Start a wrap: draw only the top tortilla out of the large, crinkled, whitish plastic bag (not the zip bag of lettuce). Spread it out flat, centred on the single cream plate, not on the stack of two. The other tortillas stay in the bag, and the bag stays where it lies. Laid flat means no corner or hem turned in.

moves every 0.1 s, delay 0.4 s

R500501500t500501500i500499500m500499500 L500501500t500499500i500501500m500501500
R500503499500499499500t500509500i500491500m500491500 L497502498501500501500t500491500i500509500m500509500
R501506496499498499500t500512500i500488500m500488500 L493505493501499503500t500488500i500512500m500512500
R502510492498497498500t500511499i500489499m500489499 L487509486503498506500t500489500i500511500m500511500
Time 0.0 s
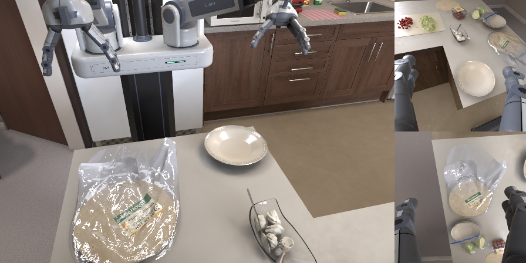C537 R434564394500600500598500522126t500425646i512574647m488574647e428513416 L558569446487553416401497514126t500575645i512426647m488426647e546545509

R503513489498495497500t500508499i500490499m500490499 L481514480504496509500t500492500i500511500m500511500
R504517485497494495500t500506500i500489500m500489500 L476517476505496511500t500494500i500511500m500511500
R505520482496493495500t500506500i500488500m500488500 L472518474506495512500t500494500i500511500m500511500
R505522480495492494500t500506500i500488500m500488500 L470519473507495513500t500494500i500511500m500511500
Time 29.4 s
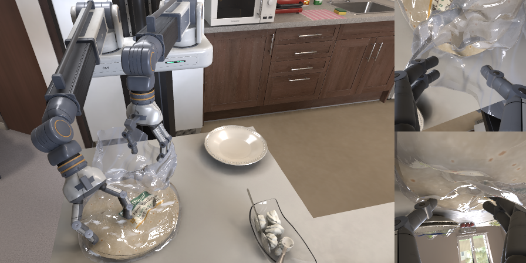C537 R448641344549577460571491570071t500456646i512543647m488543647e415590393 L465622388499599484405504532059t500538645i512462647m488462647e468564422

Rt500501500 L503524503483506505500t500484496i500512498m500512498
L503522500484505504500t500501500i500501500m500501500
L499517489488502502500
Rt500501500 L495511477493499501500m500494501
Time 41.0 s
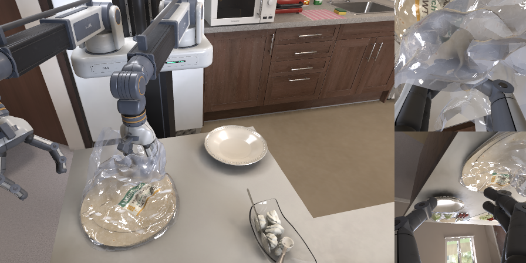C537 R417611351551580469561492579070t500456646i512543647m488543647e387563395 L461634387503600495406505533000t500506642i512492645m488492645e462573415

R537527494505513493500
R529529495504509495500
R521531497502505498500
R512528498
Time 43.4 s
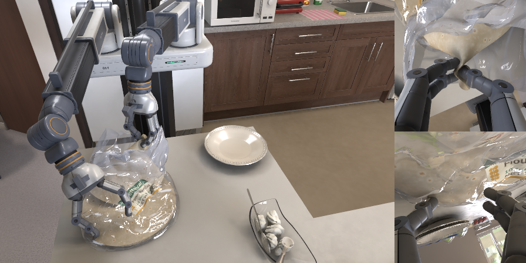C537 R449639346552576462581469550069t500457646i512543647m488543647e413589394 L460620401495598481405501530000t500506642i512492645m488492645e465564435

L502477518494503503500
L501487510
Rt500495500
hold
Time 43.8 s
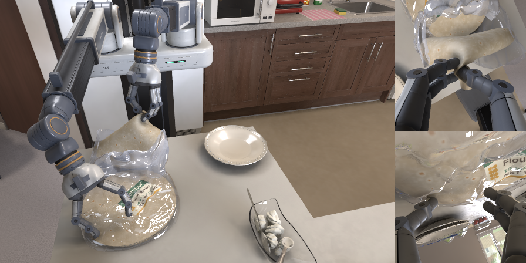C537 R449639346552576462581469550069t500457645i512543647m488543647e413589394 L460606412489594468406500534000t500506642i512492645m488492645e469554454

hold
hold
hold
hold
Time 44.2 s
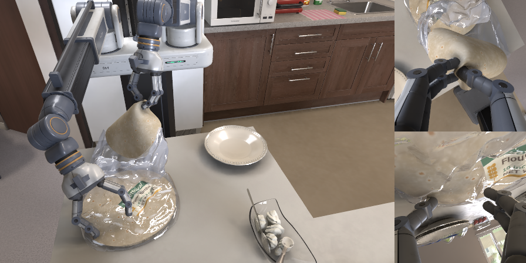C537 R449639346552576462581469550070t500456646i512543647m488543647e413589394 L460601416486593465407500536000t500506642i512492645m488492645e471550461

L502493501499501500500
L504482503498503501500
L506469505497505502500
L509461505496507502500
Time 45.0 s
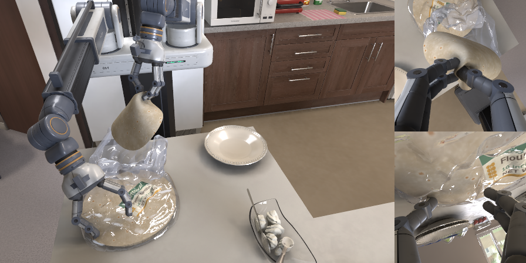C537 R449639346552576462581469550070t500456645i512543647m488543647e413589394 L462592417483591463409500541000t500506642i512492645m488492645e473545463

R498497499 L546489495496517503500
R495487499 L548497493497518503500
R491475498 L547504491498518502500
R488468499499499500500t500502500 L546508491499517501500
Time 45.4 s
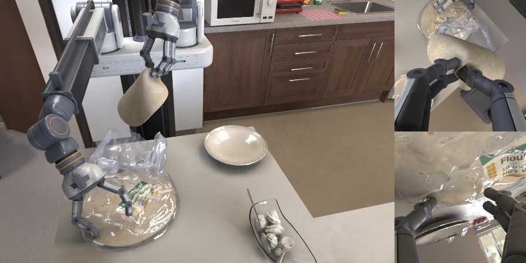C537 R449639346552576462581469550070t500456645i512543647m488543647e413589394 L471576418473588460417500556000t500506642i512492645m488492644e483534465

R481467502498497502500t500504500 L543512490499517500500
R473468505496495505500 L541516490500517500500
R464471508494492507500 L539517490500516500500
R459473510493491508500 L537516490500515500500
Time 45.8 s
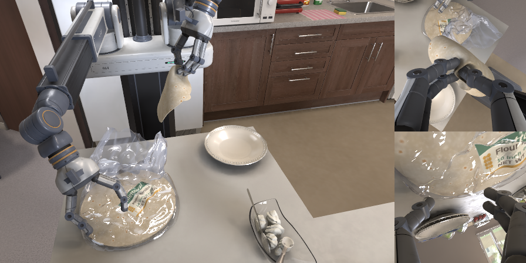C537 R446632345553576463581468549074t500452645i512543647m488543647e412584393 L490575416461585465433500574000t500506642i512492645m488492644e505533460

R457474510493490508500 L529514492500512500500
R458475511493490508500 L520510495500508500500
R459476510493491508500 L510506498500504499500
R462478510493492507500
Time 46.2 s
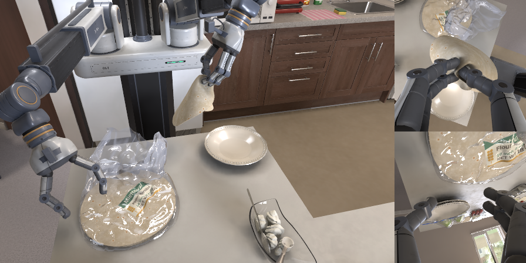C537 R435620347550578462578477558071t500455645i512543647m488543647e404573395 L507581412453585474452500588000t500506642i512492645m488492644e523536451

R470482508495493506500
R479488506496495504500 L499500501500500500500
R489494503498497502500
hold
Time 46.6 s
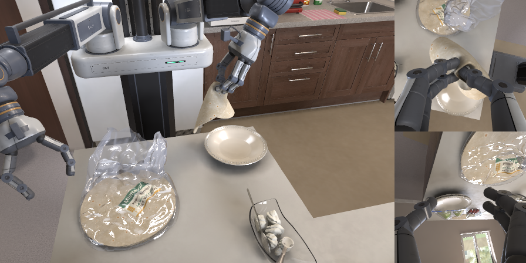C537 R418609351547579460572492569071t500456645i512543647m488543647e391563400 L514584410451585479461500592000t500506642i512492645m488493644e533539444

hold
R500501500
hold
hold
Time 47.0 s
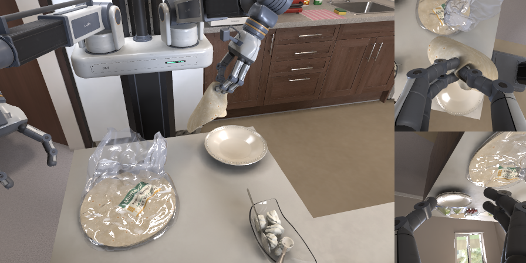C537 R410605352546579459567499574071t500456645i512543647m488543647e384558402 L514584410451585480461500592000t500506642i512492645m488493644e532539444

hold
R500500502
L500500501
R499500501
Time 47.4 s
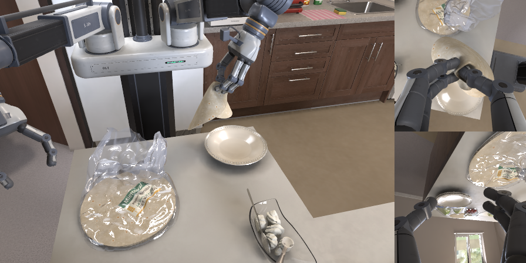C537 R410605352546579460567499574071t500456645i512543647m488543647e384558402 L514584410451585480461500592000t500506642i512492645m488493644e532539444

hold
hold
hold
hold
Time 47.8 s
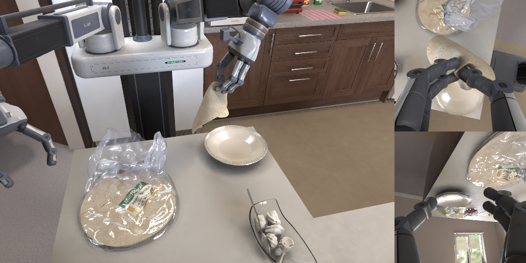C537 R410604353546579460567499574071t500456645i512543647m488543647e384558402 L514584410451585480461500592000t500506642i512492645m488493644e532539444

hold
hold
hold
hold
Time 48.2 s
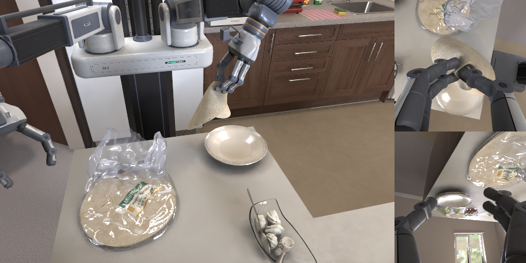C537 R410604352546579460567499574071t500456645i512543647m488543647e384558402 L514584410451585480461500592000t500506642i512492645m488493644e532539444

hold
hold
hold
hold
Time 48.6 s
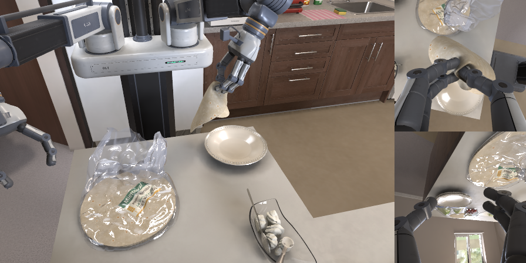C537 R410604352546579460567499574071t500456645i512543647m488543647e384558402 L514584410451585480461500592000t500506642i512492645m488493644e532539444

hold
hold
hold
hold
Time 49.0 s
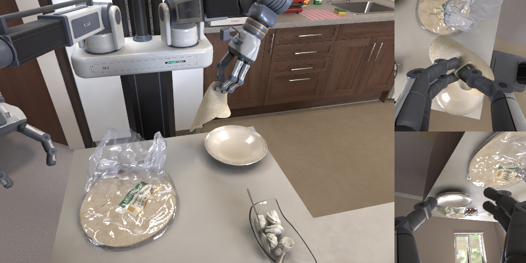C537 R410604352546579460567499574071t500456645i512543647m488543647e384558402 L514584410451585480461500592000t500506642i512492645m488493644e532539444

hold
hold
hold
hold
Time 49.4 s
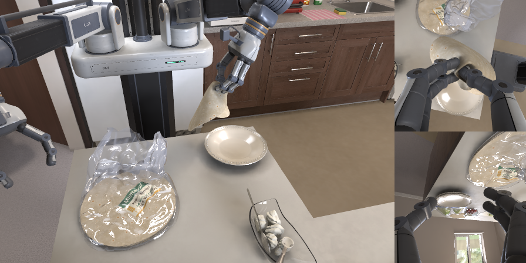C537 R410604352546579460567499574071t500456645i512543647m488543647e384558402 L514584410451585480461500592000t500506642i512492645m488493644e532539444

hold
hold
hold
hold
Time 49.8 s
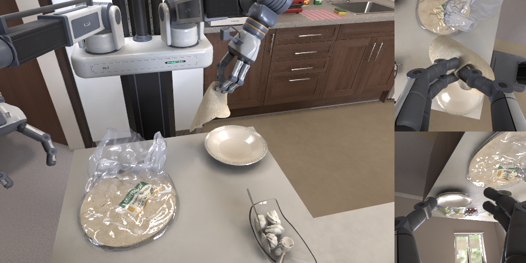C537 R410604352546579460567499574071t500456645i512543647m488543647e384558402 L514584410451585480461500592000t500506642i512492645m488493644e532539444

hold
hold
hold
hold
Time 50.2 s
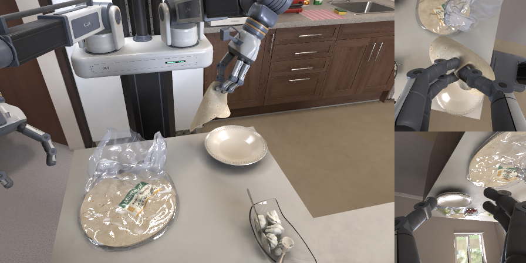C537 R410604352546579460567499574071t500456645i512543647m488543647e384558402 L514584410451585480461500592000t500506642i512492645m488493644e532539444

hold
hold
hold
hold
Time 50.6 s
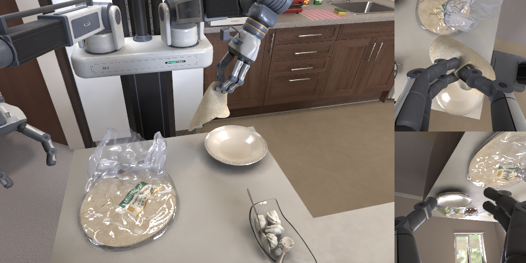C537 R410604352546579460567499574071t500456645i512543647m488543647e384558402 L514584410451585480461500592000t500506642i512492645m488493644e532539444

hold
hold
hold
hold
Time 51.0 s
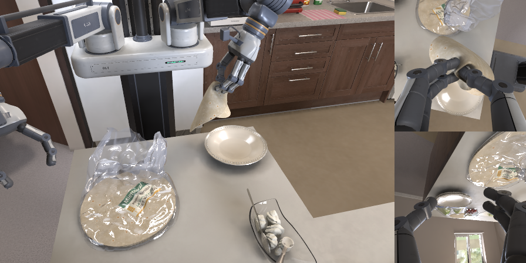C537 R410604352546579460567499574071t500456645i512543647m488543647e384558402 L514584410451585480461500592000t500506642i512492645m488493644e532539444

hold
hold
hold
hold
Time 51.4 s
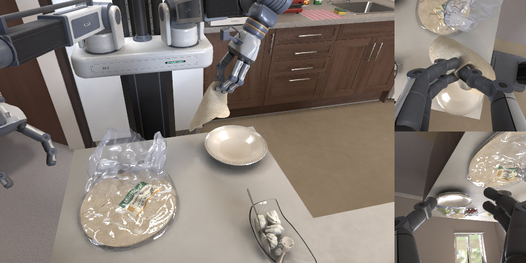C537 R410604352546579460567499574071t500456645i512543647m488543647e384558402 L514584410451585480461500592000t500506642i512492645m488493644e532539444

hold
hold
hold
hold
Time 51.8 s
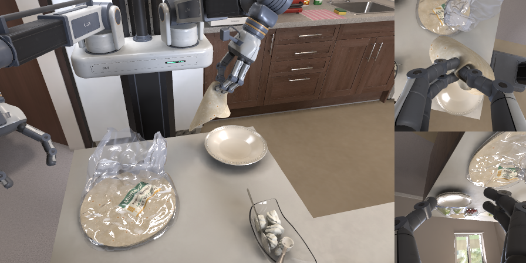C537 R410604352546579460567499574071t500456645i512543647m488543647e384558402 L514584410451585480461500592000t500506642i512492645m488493644e532539444

hold
hold
hold
hold
hold
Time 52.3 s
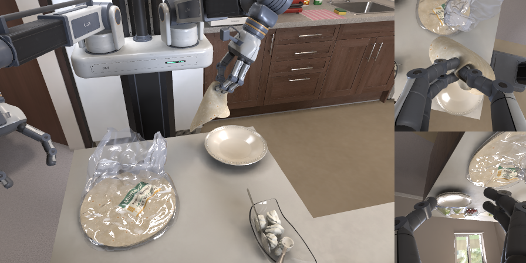C537 R410604352546579460567499574071t500456645i512543647m488543647e384558402 L514584410451585480461500592000t500506642i512492645m488493644e532539444

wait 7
L499504502500497500500
L499507504500493500500
L498510506500490499500
L498511507501488499500
L497512507501487499500
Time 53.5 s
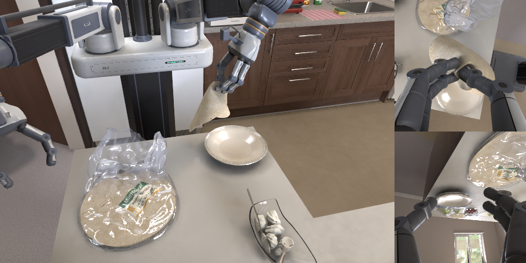C537 R410604352546579460567499574071t500456645i512543647m488543647e384558402 L514584410451585479461500592000t500506642i512492645m488493644e532539444

L498513507501486499500
L498513507500486499500
L500514507501487499500
L508517507502488498500
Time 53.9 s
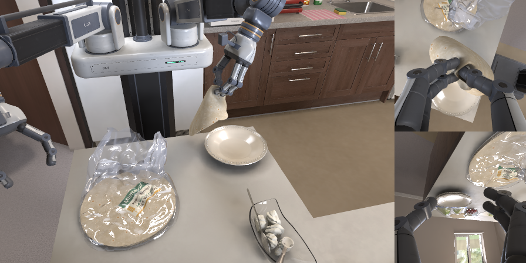C537 R410604352546579460567499574071t500456645i512543647m488543647e384558402 L513588412456586473448500585000t500506642i512492645m488493644e530542449

L518521508502490497500
L527523508503493496500
L530523507504497496500
L531522505504500495500
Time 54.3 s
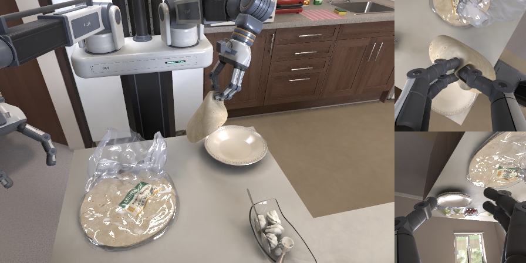C537 R410604353546579460567499574071t500456645i512543647m488543647e384558402 L513593415463587467433499574000t500506642i512492645m488492644e525546456

L529522504505503495500
L527522504505506494500
L523522504505507494500
L518519504504507495500
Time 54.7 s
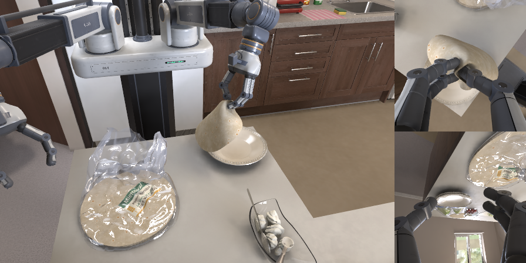C537 R410604353546579460567499574071t500456645i512543647m488543647e384558402 L524602418470590468427500568000t500506642i512492645m488492644e529552459

L514515503504506496500
L509508502503504497500
hold
hold
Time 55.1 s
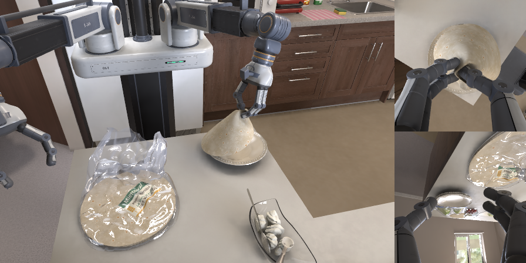C537 R410604352546579460567499574071t500456645i512543647m488543647e384558402 L534611419474594476433500574000t500506642i512492645m488492644e536557455

L499501500
hold
hold
hold
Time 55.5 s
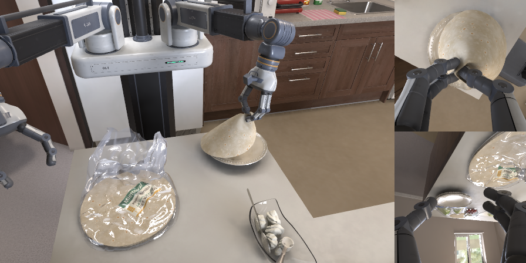C537 R410604352546579460567499574071t500456645i512543647m488543647e384558402 L537614420476595481436500577000t500506642i512492645m488493644e539559453

L504506498501500498500
L508513494503500496500
L511520491505500494500
L512523491505500494500
L511522491505500494500
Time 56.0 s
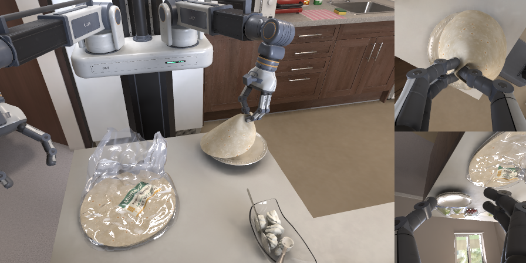C537 R410604352546579460567499574071t500456645i512543647m488543647e384558402 L537614420477595481436500577000t500506642i512492645m488493644e538559453

L510520492504501494500
L508519493504501494500
L507519494504501494500
L506518494504501495500
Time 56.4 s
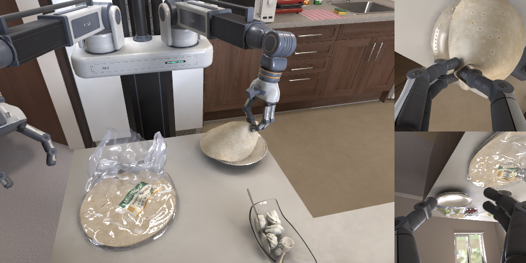C537 R410604352546579460567499574071t500456645i512543647m488543647e384558402 L542622417484598487436500577000t500506642i512492645m488492644e539563447

L505515495503501495500
L503510498
hold
hold
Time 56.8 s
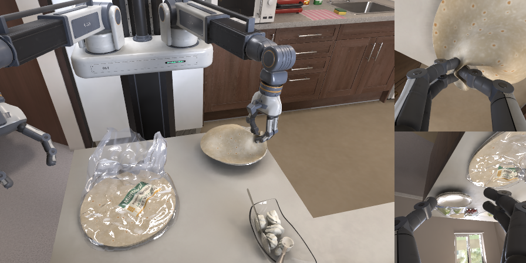C537 R410604353546579460567499574071t500456645i512543647m488543647e384558402 L545629414491599493437500578000t500506642i512492645m488492644e539569441

L500500500
hold
hold
L501498501502500498500
